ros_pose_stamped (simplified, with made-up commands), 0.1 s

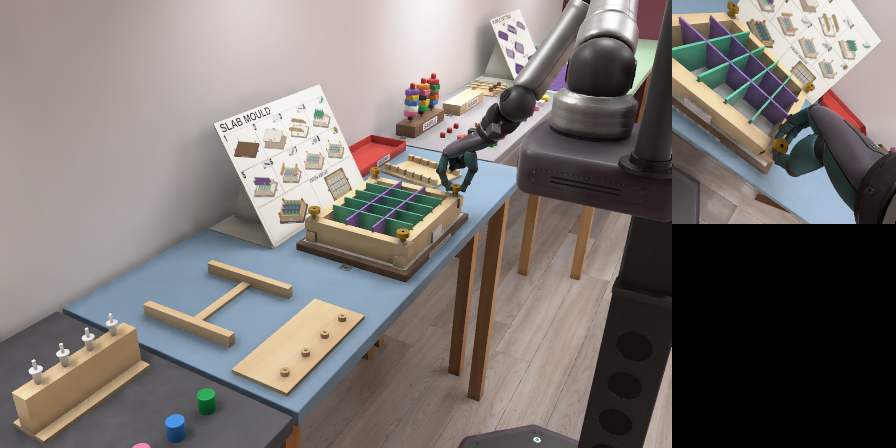R 355 -145 947, 0 0 -100, 99 13 0, 17, tips 15 31 124, 25 62 125, 6 63 125, -10 41 58, -22 40 52. Base. Camera -125 1206 1524, 46 -77 -44, -86 -52 1
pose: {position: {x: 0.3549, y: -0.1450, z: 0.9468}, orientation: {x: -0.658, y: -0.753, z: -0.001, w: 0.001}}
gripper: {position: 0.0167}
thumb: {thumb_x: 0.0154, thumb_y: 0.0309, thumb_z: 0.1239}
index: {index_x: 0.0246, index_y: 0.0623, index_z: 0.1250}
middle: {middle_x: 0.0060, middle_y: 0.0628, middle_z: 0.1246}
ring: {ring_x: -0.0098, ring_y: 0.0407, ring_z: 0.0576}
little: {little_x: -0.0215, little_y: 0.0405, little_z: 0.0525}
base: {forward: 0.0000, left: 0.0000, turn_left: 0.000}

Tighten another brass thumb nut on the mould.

pose: {position: {x: 0.3556, y: -0.1443, z: 0.9465}, orientation: {x: -0.693, y: -0.721, z: -0.001, w: 0.001}}
gripper: {position: 0.0018}
thumb: {thumb_x: 0.0190, thumb_y: 0.0637, thumb_z: 0.1091}
index: {index_x: 0.0215, index_y: 0.0467, index_z: 0.1191}
middle: {middle_x: 0.0055, middle_y: 0.0476, middle_z: 0.1173}
ring: {ring_x: -0.0098, ring_y: 0.0408, ring_z: 0.0572}
little: {little_x: -0.0215, little_y: 0.0414, little_z: 0.0507}
base: {forward: 0.0000, left: 0.0001, turn_left: 0.000}
